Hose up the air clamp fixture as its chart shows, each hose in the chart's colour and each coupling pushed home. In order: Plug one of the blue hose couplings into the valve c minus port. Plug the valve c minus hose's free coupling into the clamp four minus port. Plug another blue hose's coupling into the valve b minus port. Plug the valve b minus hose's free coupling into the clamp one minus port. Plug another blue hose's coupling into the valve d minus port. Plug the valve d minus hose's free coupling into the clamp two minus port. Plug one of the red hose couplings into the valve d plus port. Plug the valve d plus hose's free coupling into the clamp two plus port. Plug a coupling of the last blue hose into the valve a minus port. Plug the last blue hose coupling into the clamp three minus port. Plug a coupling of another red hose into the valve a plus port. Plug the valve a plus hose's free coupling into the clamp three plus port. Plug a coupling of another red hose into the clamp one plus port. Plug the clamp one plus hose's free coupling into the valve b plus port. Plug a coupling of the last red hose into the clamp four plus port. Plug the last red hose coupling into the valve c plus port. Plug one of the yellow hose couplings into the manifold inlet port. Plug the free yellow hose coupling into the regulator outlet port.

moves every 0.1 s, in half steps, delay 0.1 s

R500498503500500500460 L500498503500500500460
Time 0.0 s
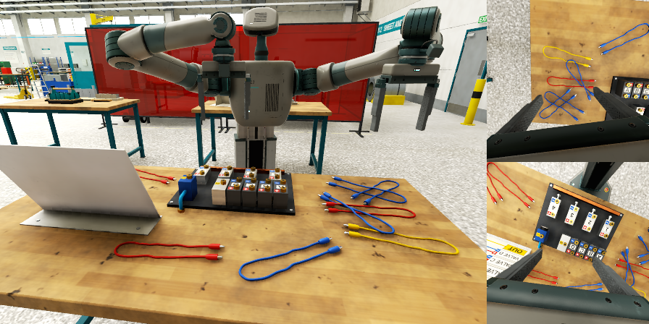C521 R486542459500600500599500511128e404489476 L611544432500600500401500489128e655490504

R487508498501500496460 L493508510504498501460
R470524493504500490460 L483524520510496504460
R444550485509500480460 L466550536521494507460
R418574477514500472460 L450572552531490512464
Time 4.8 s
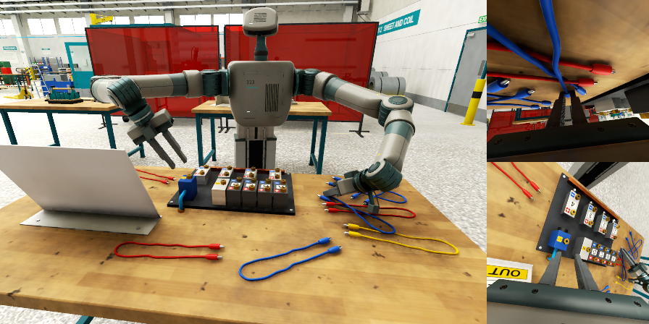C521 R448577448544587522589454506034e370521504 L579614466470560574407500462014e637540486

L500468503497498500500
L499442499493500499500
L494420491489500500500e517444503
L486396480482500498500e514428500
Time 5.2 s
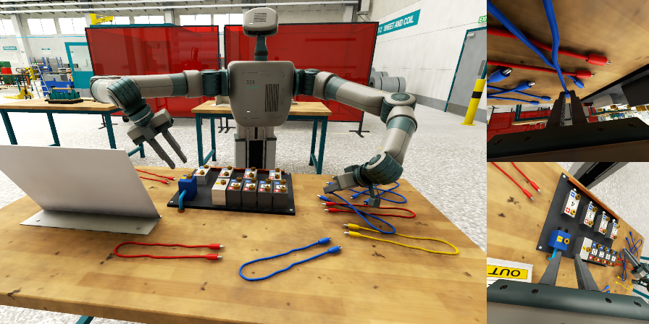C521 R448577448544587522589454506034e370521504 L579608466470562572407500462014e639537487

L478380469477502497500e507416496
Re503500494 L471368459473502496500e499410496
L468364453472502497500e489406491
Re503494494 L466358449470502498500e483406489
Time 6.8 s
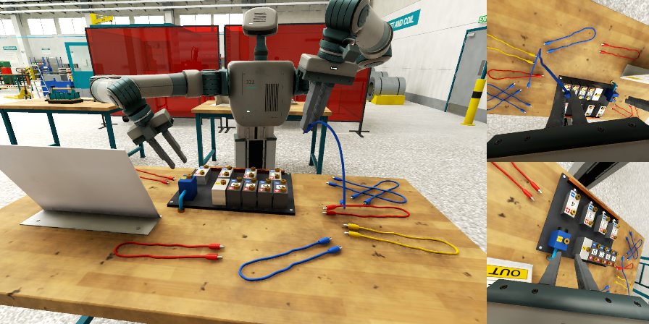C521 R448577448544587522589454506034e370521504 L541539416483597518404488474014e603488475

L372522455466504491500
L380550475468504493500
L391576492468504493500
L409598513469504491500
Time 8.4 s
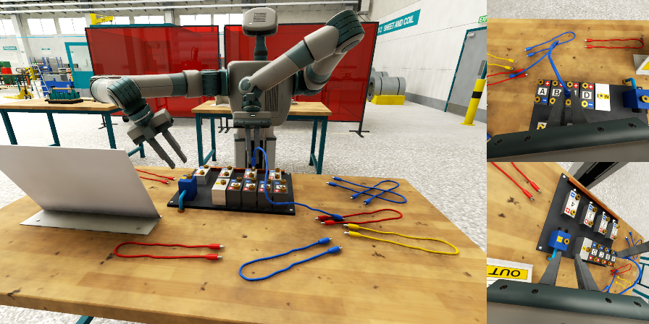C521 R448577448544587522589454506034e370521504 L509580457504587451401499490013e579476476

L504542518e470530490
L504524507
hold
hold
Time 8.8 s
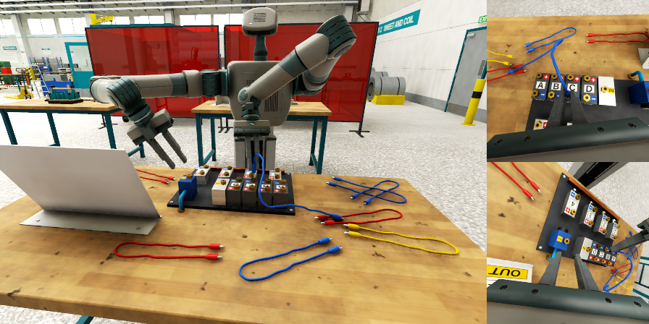C521 R448577448544587522589454506034e370521504 L510587460505586449401500489014e573480475

hold
hold
hold
hold
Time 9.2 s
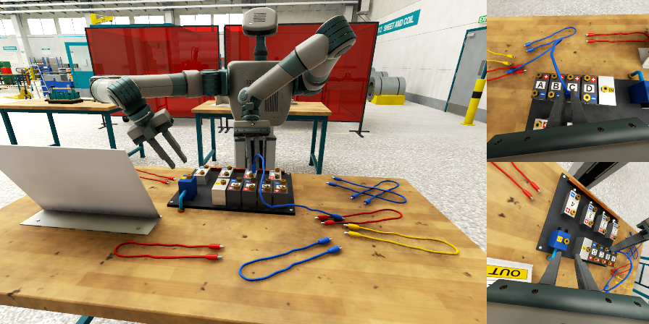C521 R448577448544587522589454506034e370521504 L510587460505586449401500489014e573480475

hold
L503498503
hold
hold
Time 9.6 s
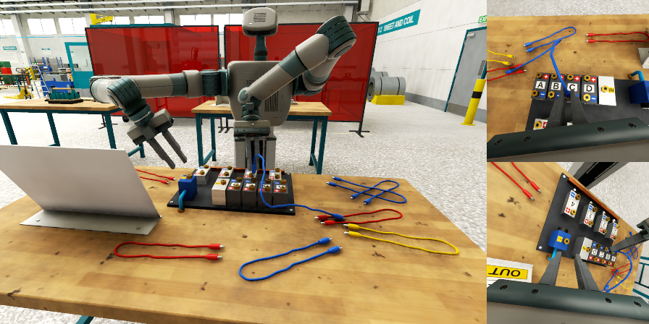C521 R448577448544587522589454506034e370521504 L510587460505586449401500489014e573480475

L503498503
hold
hold
hold
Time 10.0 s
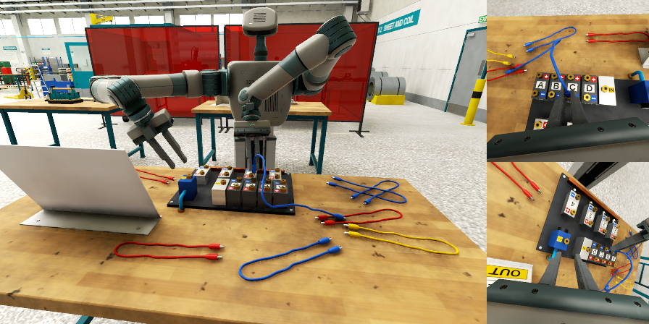C521 R448577448544587522589454506034e370521504 L510587460505586449401500489014e573480475

hold
hold
hold
hold
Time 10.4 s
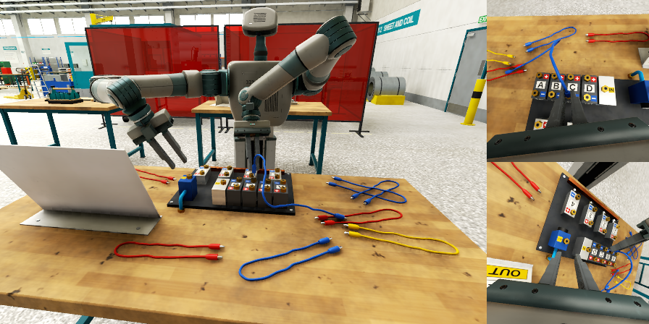C521 R448577448544587522589454506034e370521504 L510587460505586449401500489014e573480475

hold
hold
hold
hold
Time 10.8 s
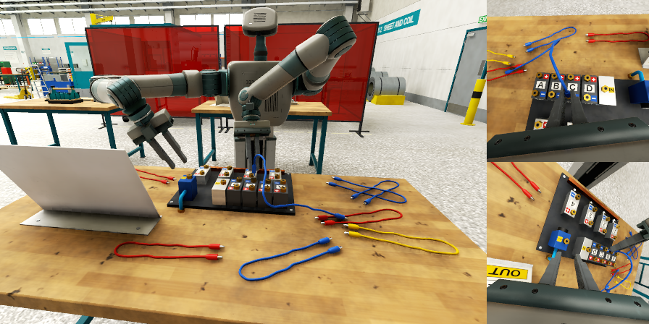C521 R448577448544587522589454506034e370521504 L510587460505586449401500489014e573480475

hold
hold
L501502501
L501506501
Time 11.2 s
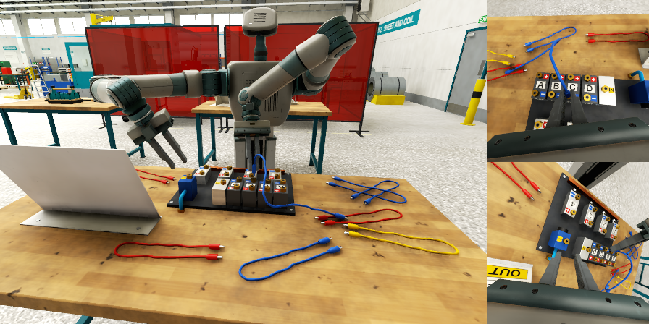C521 R448577448544587522589454506034e370521504 L510587460505586449401500489014e573480475

L501512501
L501516501
L501516501
L501512501
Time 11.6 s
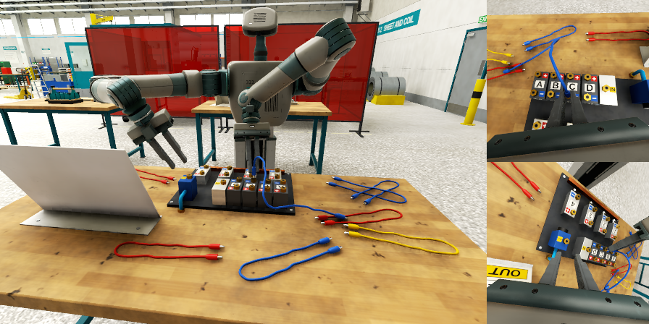C521 R448577448544587522589454506034e370521504 L510590460505586449401500489014e572482474

L501508501
hold
hold
hold
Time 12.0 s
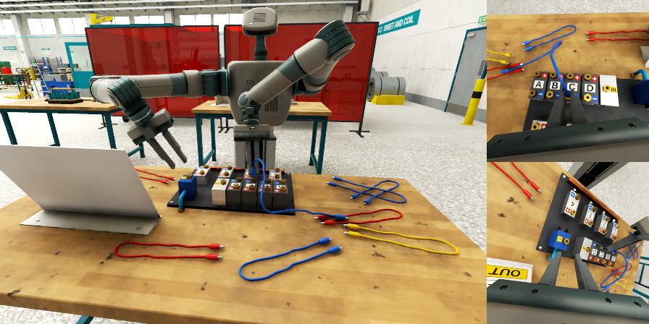C521 R448577448544587522589454506034e370521504 L510591459505585448401500490014e572483474

hold
hold
L503506506
L503512506
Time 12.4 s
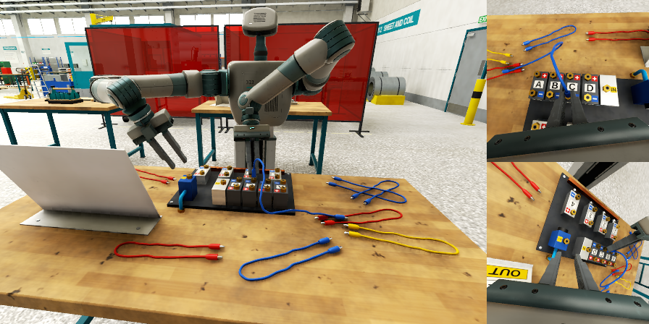C521 R448577448544587522589454506034e370521504 L510591459505585448401500490014e571483474

L503518506
L503524506
L503524506
L503528506
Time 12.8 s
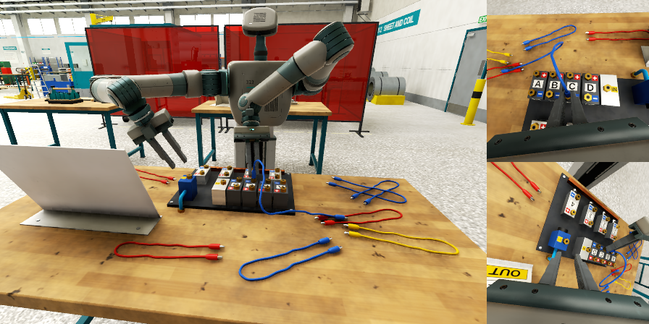C521 R448577448544587521589454506034e370521504 L510592460505585447401500489014e571485474

hold
hold
hold
hold
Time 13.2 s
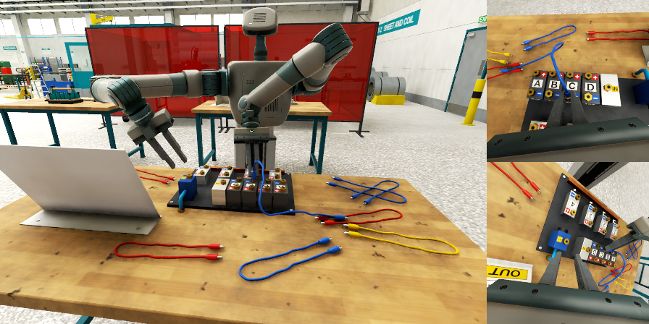C521 R448577448544587521589454506034e370521504 L510593460506584446401500489014e570486473

hold
R516478499501506501500 L503508506
R533452496504514501500 L503500506507500501510
R558420493507524501500 L503496506507500501509
R578400494511532500500 L503490503
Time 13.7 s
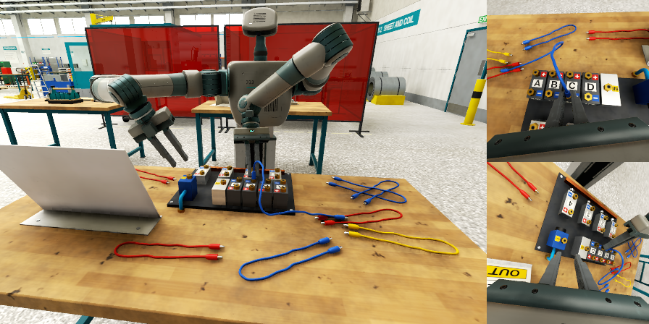C521 R450574448544587521589454502034e371520503 L510594460505585447401500490024e570486473

R602398492514538500500e536456454 L501476513
R617412488514542500500 L500462523
R637440486517542500500 L497438537
R650466481517542500500 L497422545
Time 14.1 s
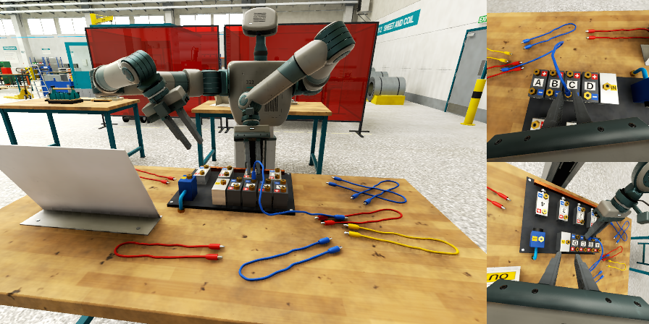C521 R466558445548586517587455480034e376514495 L510591461505586449401500489023e572483474

R660486480517542497500 L495406552e503428531
R663494480517542497500e584484423 L500400554501502501512e515424535
R664496482518542496500e593482426 L511396548503504506500e542424537
R666496480518542496500e601482426 L528396537503504509500
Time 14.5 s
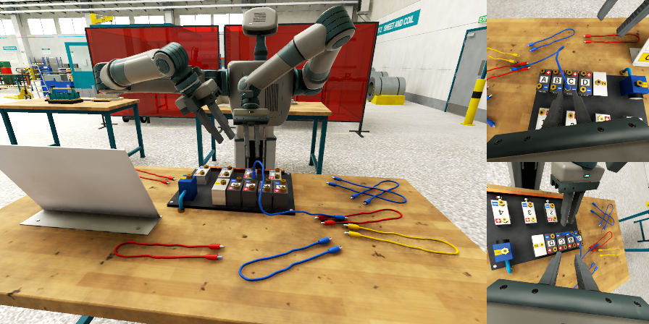C521 R492554441552584514579459455034e390510482 L509576469505586449401499490025e572472479

R667496479518542496500e605486430 L558404519506506511500
R668498477518542496500e612484434 L585420501506506511500
R666500477518542496500 L613446484506506511500
R663506477518542496500 L633468476506506511500
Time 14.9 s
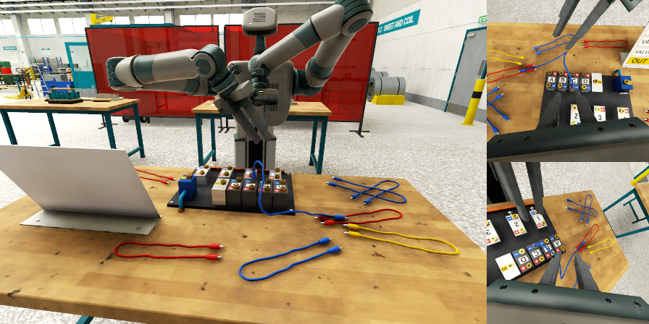C521 R520554437556582511564465432034e408506469 L517559473498587451400494493035e590461485

R650524479518542493500 L643486471506506511500e716540554
R639546478518542493500 L649494472506506511500e714556572
R622578481520540492500 L650498470506506511500e707566591
R608602484521540493500 L650498470506506511500e696574608
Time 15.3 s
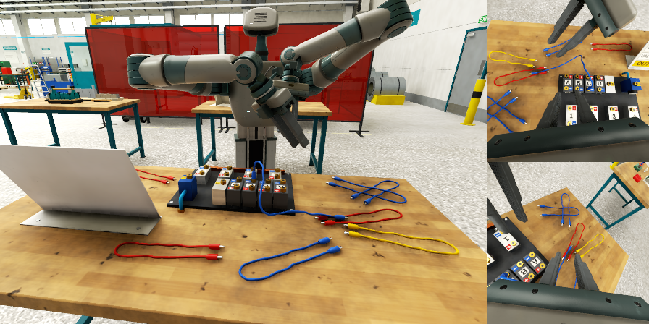C521 R547557433560580506545473415034e427505461 L540556468490588454401487497035e626466494

R598620485521540493500 L650500470506506511500e677578620
R592630485521540493500 L647500470503506511500e656582627
R588630487520540492500 L646504471503506511500e632584628
R579624487521538490500 L642514470504506510500
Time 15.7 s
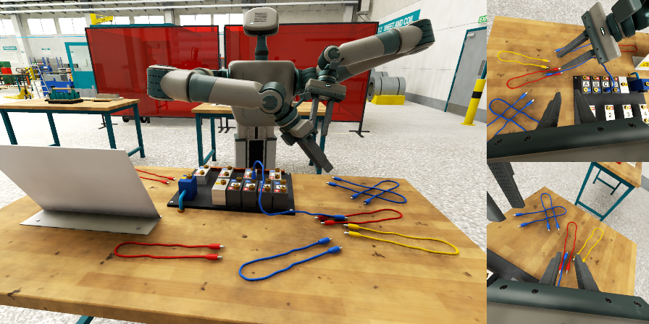C521 R565576430564577502523484404034e442514456 L566555462481589458402479500035e659479514

R562608489520536492500 L629536474506506511500
R544588490518530493500 L616560475504506510500
R521568493511522494500 L598584480504506510500
R509550497507514496500 L585596484503506509500e532572547
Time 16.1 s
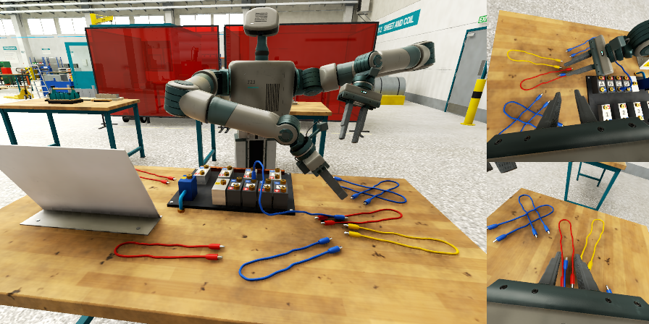C521 R578596428567574498501496400034e453525455 L590561457473588462404472503035e676494534

R500534500503508497500 L567588488503506509500e521554533
R497522503 L548568492
R497510503 L527540496500502503500
R496504501 L511518500
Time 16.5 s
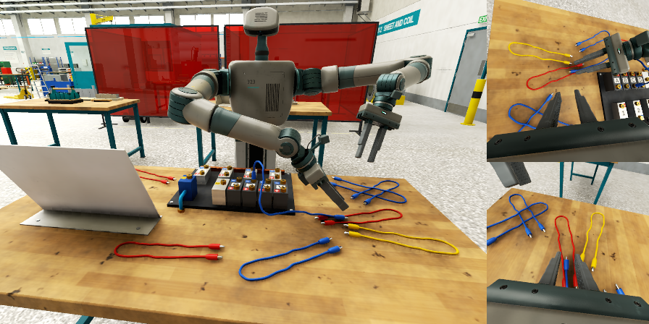C521 R579603428568573496495500400034e455530455 L603576454467587465406466506035e681505541

hold
hold
hold
hold
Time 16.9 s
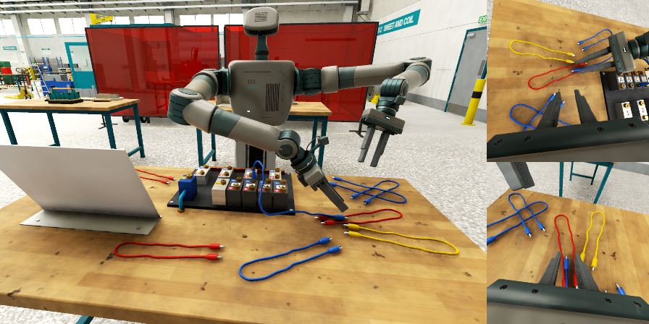C521 R579604427568573496495500400034e455531455 L605579454466587465406466506035e681506542

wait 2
R496498501 L493496501
R494498503
hold
L496498501
hold
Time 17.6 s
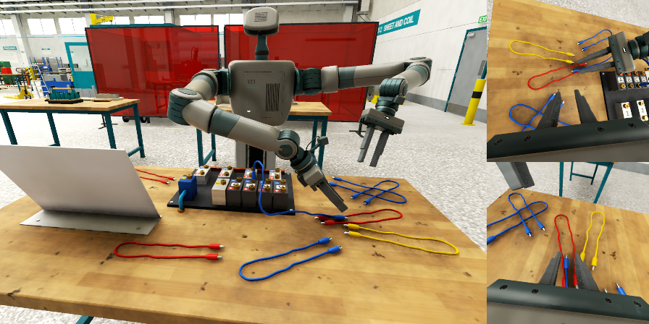C521 R579604427568573496495500400034e454531455 L604579454466587465406466506035e681506542

hold
R497486503
R499472504
R497458511e500472497
R496452527500498500500e494460497
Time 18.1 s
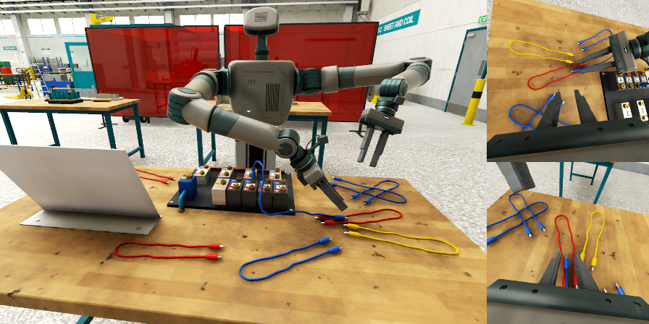C521 R579602428568573496495500400034e454529455 L604579453466587465406466506035e681506542

R492460555500496500500
R489476583501494501500
R486492612500494503500
R486504629500492503500
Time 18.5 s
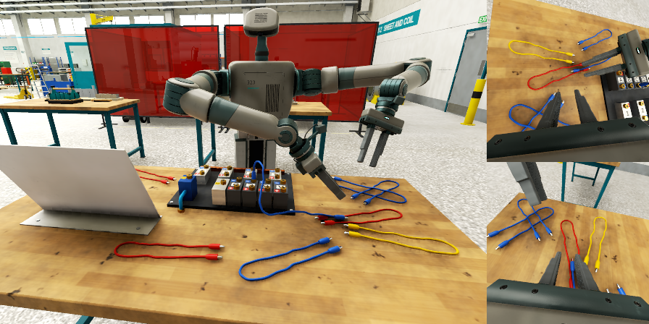C521 R578596435568573497497500400034e452522455 L604579454466587465406466506035e681506542

R486512631501492501500
R488516624501492501500
R491518596501494501500
R497520565501494501500
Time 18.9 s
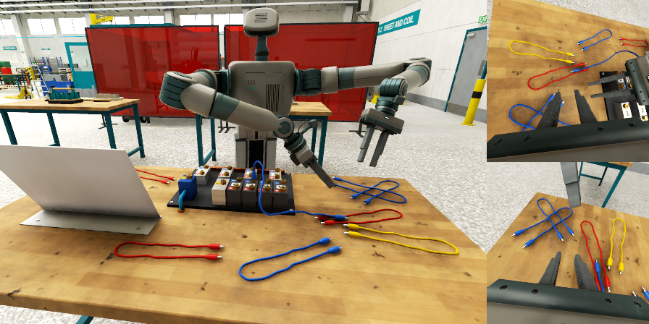C521 R576597456567574500501499400034e450519455 L604579454466587465406466506035e681506542

R500522531
R503522509500496500500e513506499
R503520497e513506499 Le499492496
R503514494
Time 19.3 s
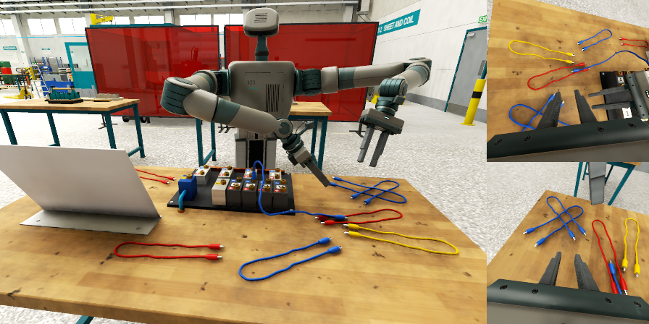C521 R576601464566575502503500400034e451523455 L604579453466587465406466506035e681507542

hold
hold
hold
hold
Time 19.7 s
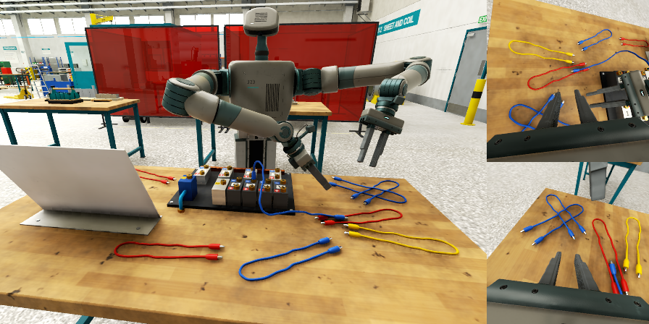C521 R577603463567575502504500400034e452523455 L604579454466587465406466506035e681505542

R507498476500500497473
R517498449
R529496421500500494500
R536494406500500492500
R539494397501500490500
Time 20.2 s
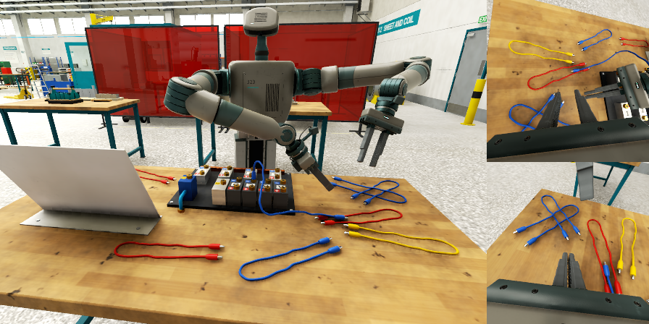C521 R579603456568574503504500400004e454522455 L604579454466587465406466506035e681505542

R539496394500500489500
R538498396499500490500
R535504404499500490500
R525522431
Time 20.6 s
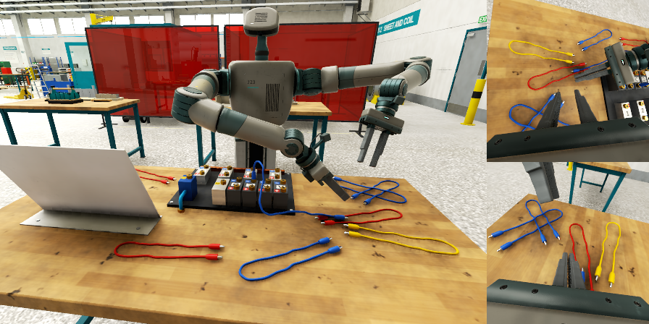C521 R586603437572570504505500400004e459531455 L604579453466587465406466506035e681505542

R514542461
R504550484
R499546496
R497534500
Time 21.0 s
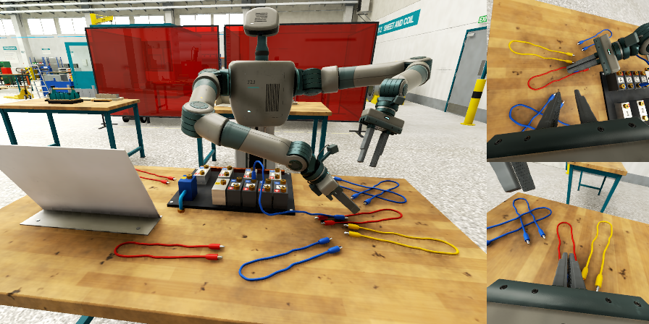C521 R590609428573568504505500400004e464542457 L604579453466587465406466506035e681505542

R499520501
hold
R497502503500500500522
hold
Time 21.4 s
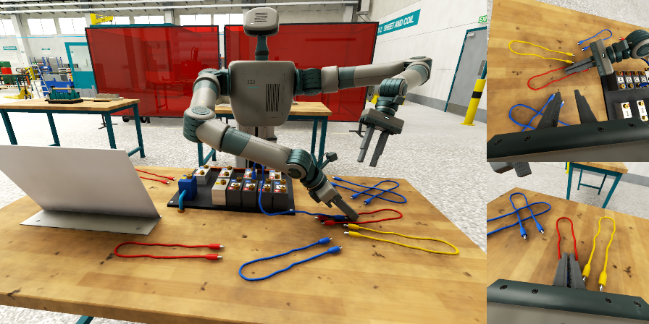C521 R590614428574568503505500400004e464545458 L604579453466587465406466506035e681505542

hold
hold
R496498501
R490498501
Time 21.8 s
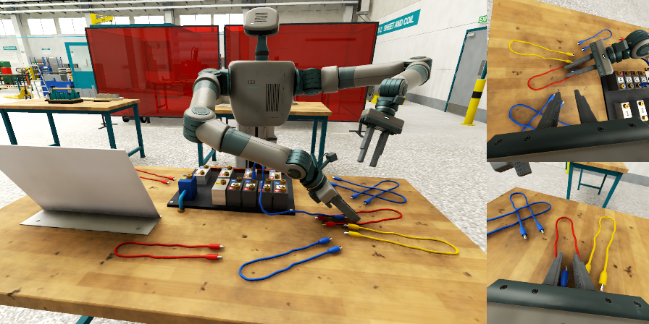C521 R590614428573568504505500400026e464545458 L604579454466587465406466506035e681505542

R484498501
R476498501
R472496503
R469496503
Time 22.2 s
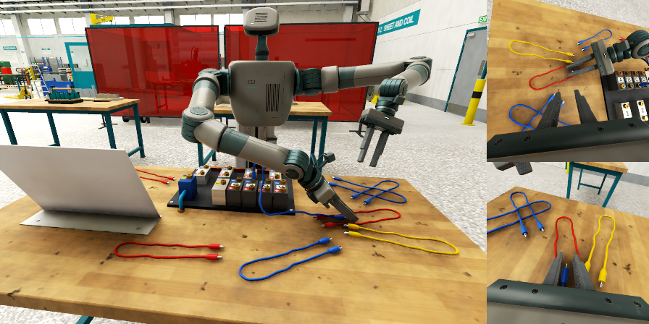C521 R588614428573568503504500400026e462545457 L604579454466587465406466506035e681505542

R469496503
R470498501
R470498501
R472498500
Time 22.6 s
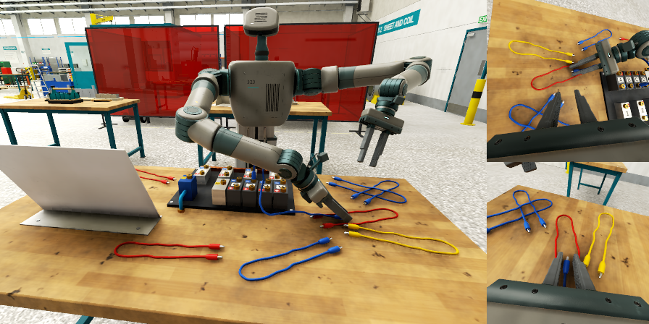C521 R583614428574568503505500400026e457545457 L604579454466587465406466506035e681505542

R476498504
R483498503
hold
hold
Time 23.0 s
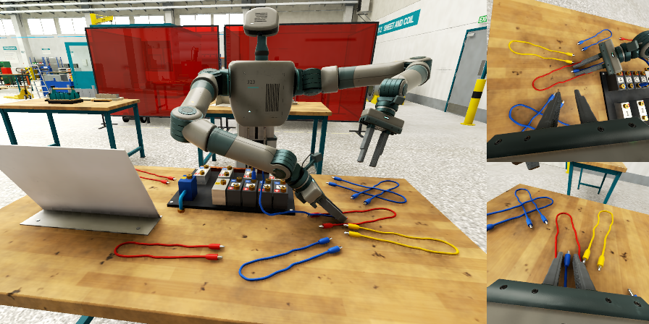C521 R579614428573568503505500400026e454545458 L604579453466587465406466506035e681505542

hold
R499498504499502499500
R499496504499504499474
hold
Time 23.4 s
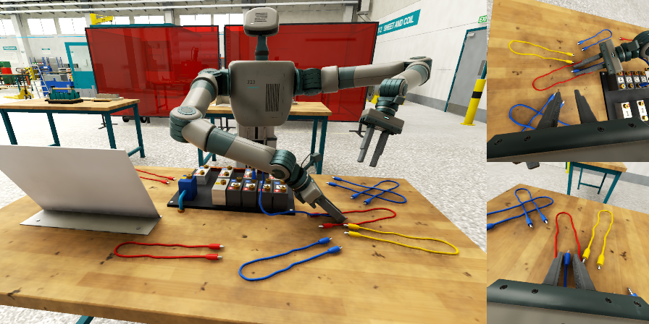C521 R579614427574568503504500400026e453545458 L604579453466587465406466506035e681505542

hold
R497498503500502500500
hold
hold
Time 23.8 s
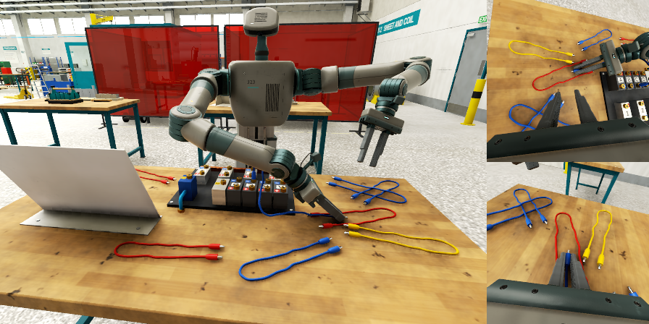C521 R579614428574567502503500400013e453544458 L604579454466587465406466506035e681505542

hold
R497484503
R497466503503502500500
R489440503510506501500e490458493
